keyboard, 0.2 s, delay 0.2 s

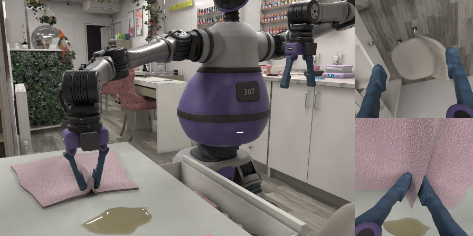R -193 269 637, 0 100 0, 88 0 47, 6. L 372 83 965, 0 100 0, 89 0 46, 100. Camera 1072, 0 19 98, 100 0 0

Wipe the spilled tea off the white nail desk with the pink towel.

R> d18 r1 s13 k6 j1
